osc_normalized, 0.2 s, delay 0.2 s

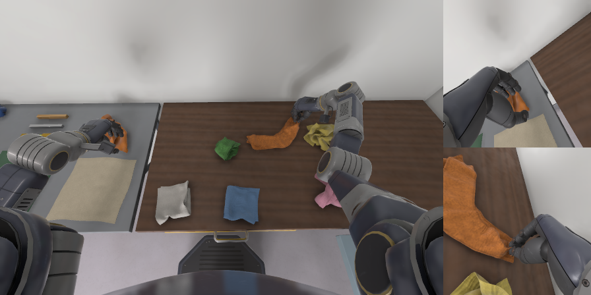R 650 -343 848, 10 -7 -99, 60 80 0, 0, tips 16 41 125, 22 51 126, 8 51 126, -12 47 122, -28 49 109. L 435 341 983, 20 0 -98, -98 -2 -20, 40, tips 15 -19 125, 21 -74 125, 4 -74 125, -12 -75 122, -27 -77 109. Base. Head 0 57. Camera 103 0 1471, 54 0 -84, 0 -100 0

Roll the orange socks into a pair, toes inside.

[0.010, -0.001, -0.013, 0.012, 0.013, 0.012, 1.00, 0.000, 0.000, 0.000, 0.000, 0.000, 0.000, 0.000, 0.000, 0.000, 0.000, 0.000, 0.000, 0.000, 0.000, 0.000, 0.000, 0.000, 0.000, 0.000, 0.000, 0.000, 0.16, 0.000, 0.000, 0.000, 0.000, 0.000, 0.000, 0.000, 0.000, 0.000, 0.000, 0.000, 0.000, 0.000, 0.000, 0.000, 0.000, 0.000, 0.000, 0.000, 0.000]
